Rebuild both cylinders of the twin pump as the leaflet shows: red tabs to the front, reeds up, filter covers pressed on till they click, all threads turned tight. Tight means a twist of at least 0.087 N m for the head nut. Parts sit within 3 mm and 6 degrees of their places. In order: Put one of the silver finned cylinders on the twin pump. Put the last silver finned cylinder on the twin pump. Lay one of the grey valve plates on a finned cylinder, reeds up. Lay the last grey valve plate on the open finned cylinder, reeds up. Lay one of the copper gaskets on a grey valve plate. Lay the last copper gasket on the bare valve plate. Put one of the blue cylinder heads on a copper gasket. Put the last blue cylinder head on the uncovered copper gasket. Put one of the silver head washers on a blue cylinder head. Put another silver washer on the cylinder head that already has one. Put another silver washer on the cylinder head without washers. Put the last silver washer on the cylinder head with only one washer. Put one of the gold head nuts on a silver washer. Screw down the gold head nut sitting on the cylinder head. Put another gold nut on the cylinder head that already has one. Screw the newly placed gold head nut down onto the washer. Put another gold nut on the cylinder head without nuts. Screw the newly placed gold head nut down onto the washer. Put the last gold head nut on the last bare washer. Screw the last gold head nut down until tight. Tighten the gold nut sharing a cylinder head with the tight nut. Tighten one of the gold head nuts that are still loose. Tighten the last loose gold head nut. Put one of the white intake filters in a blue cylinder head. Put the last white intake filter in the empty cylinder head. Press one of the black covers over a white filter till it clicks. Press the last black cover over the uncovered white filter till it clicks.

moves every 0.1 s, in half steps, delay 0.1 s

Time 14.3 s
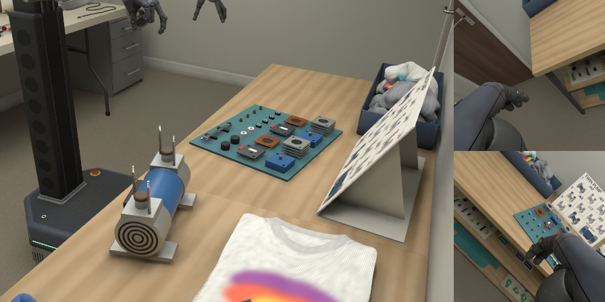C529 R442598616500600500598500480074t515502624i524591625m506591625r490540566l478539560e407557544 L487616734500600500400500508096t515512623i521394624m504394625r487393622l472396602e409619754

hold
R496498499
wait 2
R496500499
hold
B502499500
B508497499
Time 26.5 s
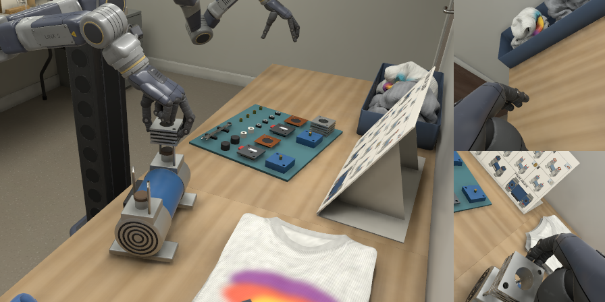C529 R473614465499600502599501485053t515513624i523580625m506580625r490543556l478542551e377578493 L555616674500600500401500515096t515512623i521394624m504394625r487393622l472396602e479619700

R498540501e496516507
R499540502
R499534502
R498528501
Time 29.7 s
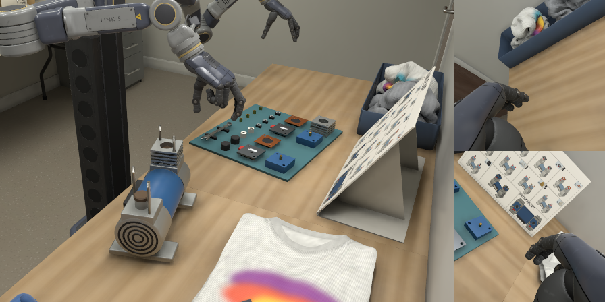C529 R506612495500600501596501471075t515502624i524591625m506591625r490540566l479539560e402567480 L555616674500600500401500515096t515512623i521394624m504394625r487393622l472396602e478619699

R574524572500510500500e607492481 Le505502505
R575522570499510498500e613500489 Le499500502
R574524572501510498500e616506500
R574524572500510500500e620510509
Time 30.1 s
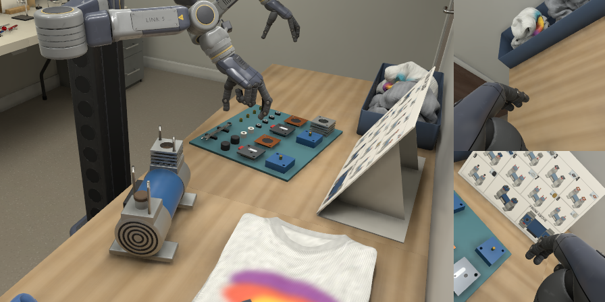C529 R520617508500600501594501465075t515502624i524591625m506591625r490540566l479539560e427567477 L555616674500600500401500515096t515512623i521394624m504394625r487393622l472396602e478619700

R573524569498510499500e615514518
R575524570499510498500e611512527
R574524572501510498500e611510540
R574522572500508500500e604512546
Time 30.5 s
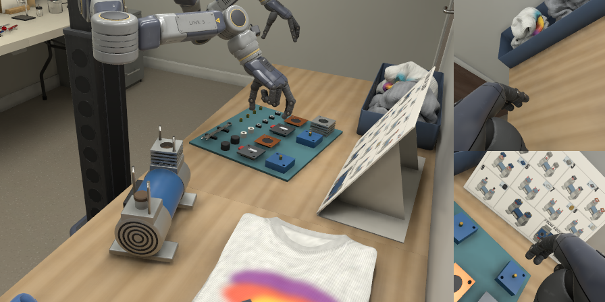C529 R537623524500600501591501458075t515502624i524591625m506591625r490540566l479539560e452569483 L555616674500600500401500515096t515512623i521394624m504394625r487393622l472396602e478619700

R572524571500508500500e597516555
R573524569499510498500e595512565
R573524569499510498500
R575522570501510498500
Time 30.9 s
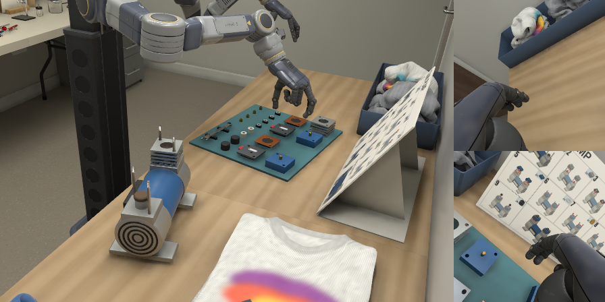C529 R556629541499600500587501451075t515502624i524591625m506591625r490540566l479539560e473572497 L555616674500600500401500515096t515512623i521394624m504394625r487393622l472396602e478619700

R575522570501510498500e573512584
R573524569499510498500e568508593
R571524569499510498500e559514598
R567524566500508500500e551514605
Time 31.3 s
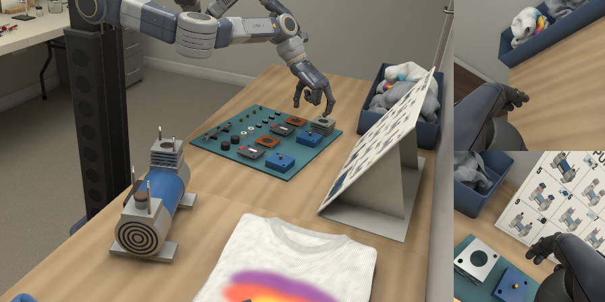C529 R571634554500600500584500445075t515502624i524591625m506591625r490540566l479539560e488575518 L555616674500600500401500515096t515512623i521394624m504394625r487393622l472396602e478619700

R551526549500506500500e533512585
R532524529501504498500
R514514510
hold
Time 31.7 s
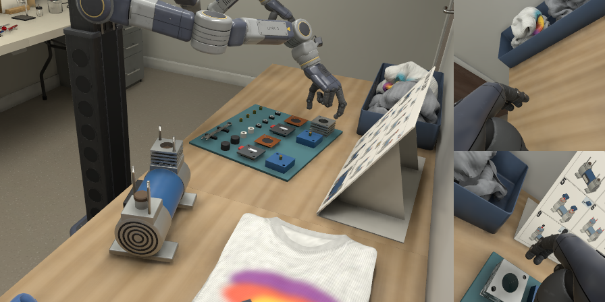C529 R579639562499600500582501442075t515502624i524591625m506591625r490540566l479539560e493577531 L555616674500600500401500515096t515512623i521394624m504394625r487393622l472396602e478619700

hold
hold
R496522499
R496546499
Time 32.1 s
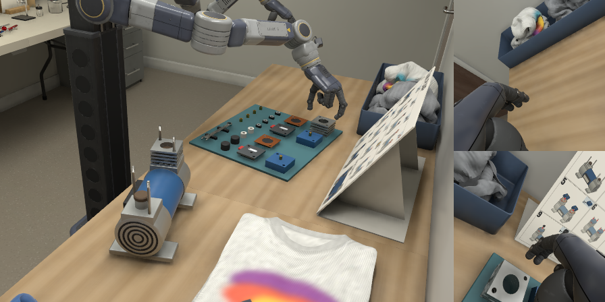C529 R579641562500600500582500442075t515502624i524591625m506591625r490540566l479539560e493578531 L555616674500600500401500515096t515512623i521394624m504394625r487393622l472396602e478619700

R497550497
R497540497
R497520497
R498504499
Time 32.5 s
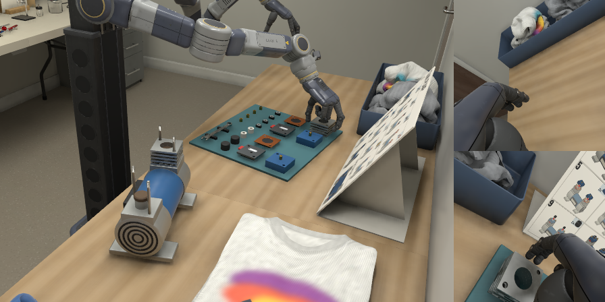C529 R579650562500600500582500442075t515502624i524591625m506591625r490540566l479539560e493583533 L555616674500600500401500515096t515512623i521394624m504394625r487393622l472396602e478619700

R498498499
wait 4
R497498497
hold
hold
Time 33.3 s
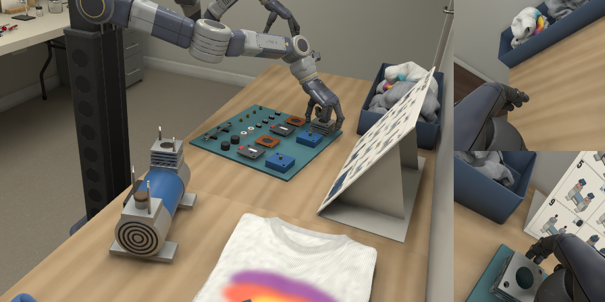C529 R579650562500600500582500442075t515502624i524591625m506591625r490540566l479539560e493583533 L555616674500600500401500515096t515512623i521394624m504394625r487393622l472396602e478619700

hold
Rt500505500i500495500m500495500
hold
Ri500495500m500495500
Rt500504500i500495500m500495500
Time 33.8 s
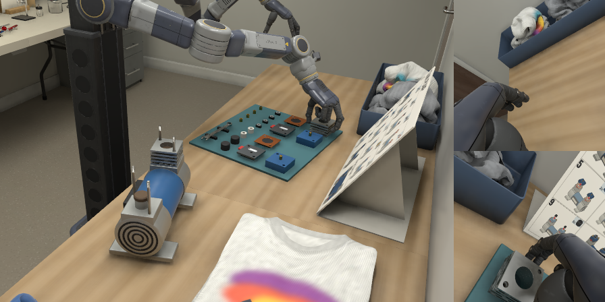C529 R579650562500600500582500442065t515506624i524586625m506586625r490540566l479539560e493583533 L555616674500600500401500515096t515512623i521394624m504394625r487393622l472396602e478619700

Rt500504500i500495500m500495500
Rt500504500i500495500m500495500
Rt500504500i500495500m500495500
Rt500504500i500495500m500495500
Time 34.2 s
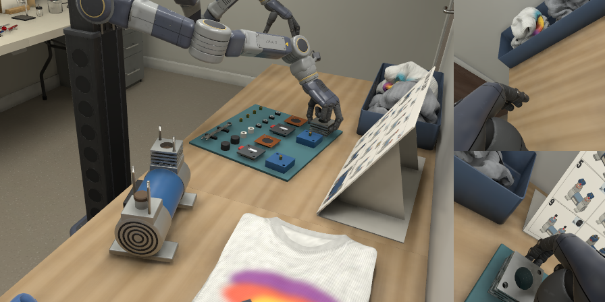C529 R579650562500600500582500442055t515510624i524580626m506580626r490540566l479539560e493583533 L555616674500600500401500515096t515512623i521394624m504394625r487393622l472396602e478619700

Rt500503500i500499500m500499500
Rt500512499i500496499m500496499r500501498l500500498
Rt501520498i499492499m500492498r500500497
Rt501523497i499490499m500490498r500500497l501500497
Rt502523497i499488499m500488498r500500497
Rm500488497r500500497l501501498
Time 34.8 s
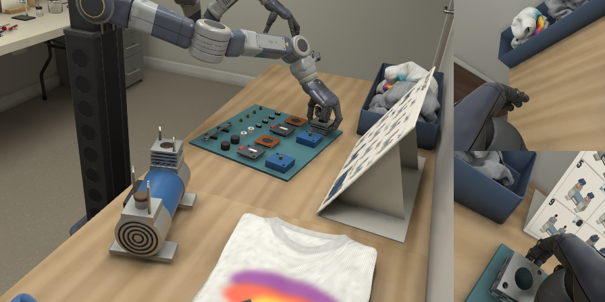C529 R579650562500600500582500442053t515512624i524580625m506580625r490540563l479539557e493583533 L555616674500600500401500515096t515512623i521394624m504394625r487393622l472396602e478619700

Rr500500497l501501498
Rr500500497l500500498
Rl500500498
R496486499r500501497l500500498
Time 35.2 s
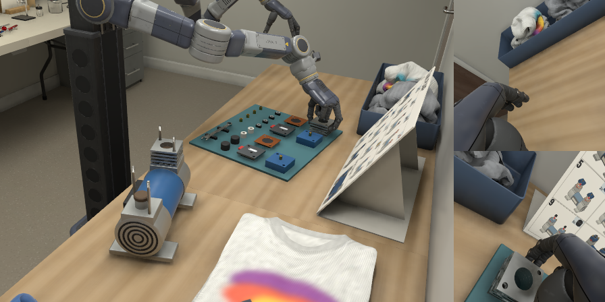C529 R579650562500600500582500442053t515512625i524579625m506579625r490540560l479540554e493583533 L555616674500600500401500515096t515512623i521394624m504394625r487393622l472396602e478619700

R496464499e502478492
R488442484501498498500l500501498
R467432460500496500500
R448438439500494500500t501524496m500489498r499501499
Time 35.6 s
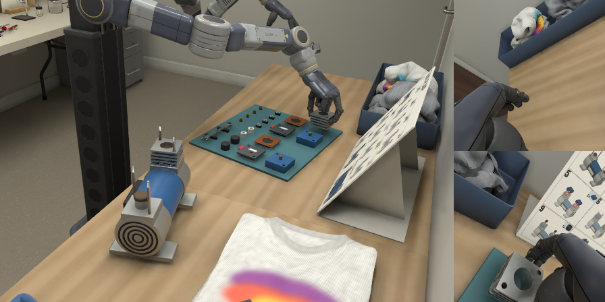C529 R576640558500600500583500444053t515512625i524579625m506579625r490541557l478541552e491578524 L555616674500600500401500515096t515512623i521394624m504394625r487393622l472396602e478619700

R438454423500492500500e452476400
R431466415500492500500e441480402
R430468415500492500500r500501499l500501499e434484408
R431468417501492502500e427488416
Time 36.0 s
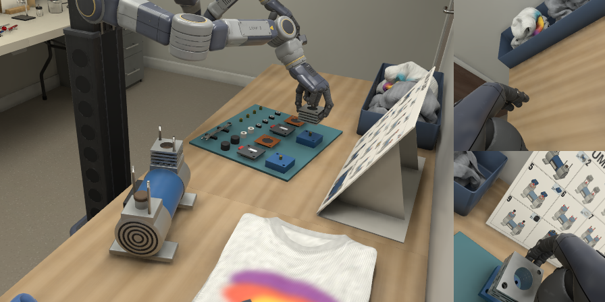C529 R562631541501600500586499448053t515512625i524579626m507580625r490542557l478541551e478573503 L555616674500600500401500515096t515512623i521394624m504394625r487393622l472396602e478619700

R431468415501492502500e419490423
R430468415500492500500e413486429
R430470415500492500500e413482439
R431470417499492502500e407484446
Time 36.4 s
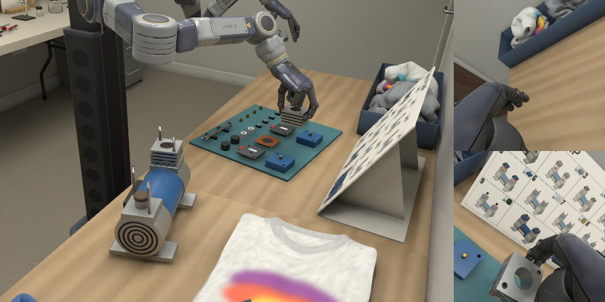C529 R547625522501600500589499454053t515512625i524579626m507580625r490542556l478542551e459570487 L555616674500600500401500515096t515512623i521394624m504394625r487393622l472396602e478619700

R431470417499492502500e406490456
R431468415500492500500e400488463
R431468415502492501500e398484471
R431468417501492502500
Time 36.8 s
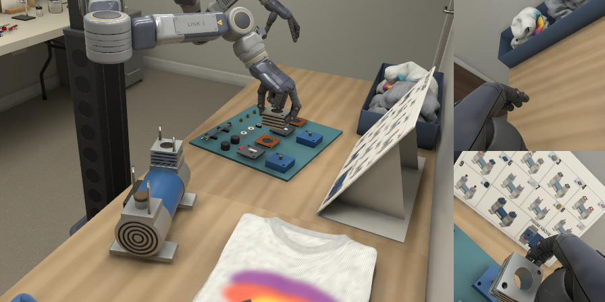C529 R533618504501600500591500459053t515512625i524579626m507580625r490542556l478542551e437567479 L555616674500600500401500515096t515512623i521394624m504394625r487393622l472396602e478619700

R430470419500494500500
R431470417500494500500e406494494
R431468417500492500500e415490502
R433468418500492500500e420494506
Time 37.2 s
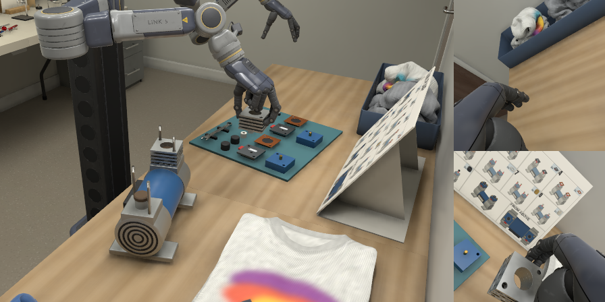C529 R518612486500600500593500464053t515512625i524579626m507580625r490542556l478542551e416566477 L555616674500600500401500515096t515512623i521394624m504394625r487393622l472396602e478619700

R433470418500492500500t502523496r500501500
R431470417500492500500
R431472417499492502500
R431476417499492502500e453508514
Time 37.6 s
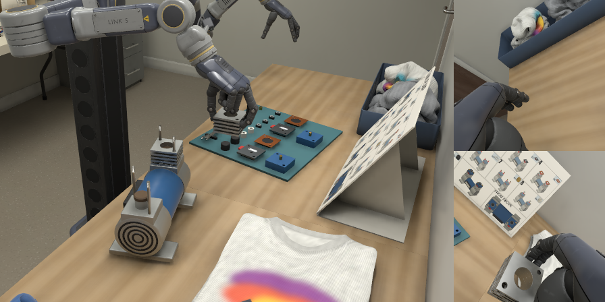C529 R501605465500600500596500471053t515512624i524579626m507580625r490543556l478542551e401568480 L555616674500600500401500515096t515512623i521394624m504394625r487393622l472396602e478619700

R431480417500492500500e459504514
R431484415500492500500e468508512
R430488415500492500500e481510507
R430492415500492500500e486510507
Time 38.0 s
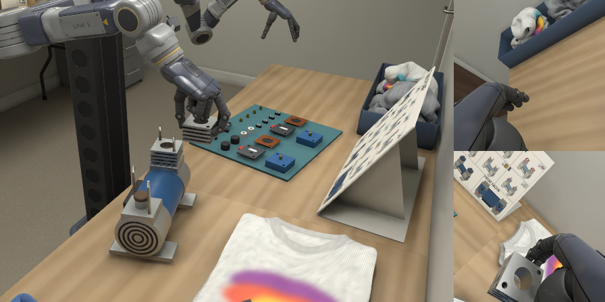C529 R488602448501600500597500476053t515512624i524579626m507580625r490543556l478542551e393569483 L555616674500600500401500515096t515512623i521394624m504394625r487393622l472396602e478619700

R430496415499492502500e495506503
R429500417499492502500e502500499
R431500417500492500500e509498496
R440504430498494499500
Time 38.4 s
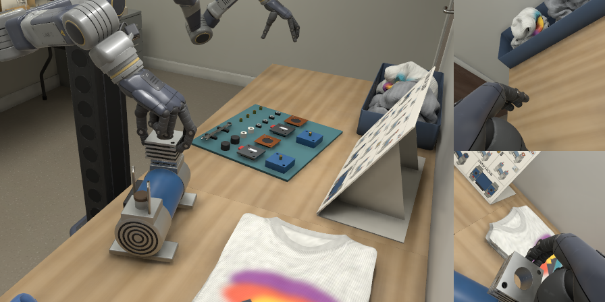C529 R471603427501600501598500482053t515512624i524579626m507580625r490543556l478542551e393570483 L555616674500600500401500515096t515512623i521394624m504394625r487393622l472396602e478619700

R458510449498494501500
R474510472
R490502491
R496498499
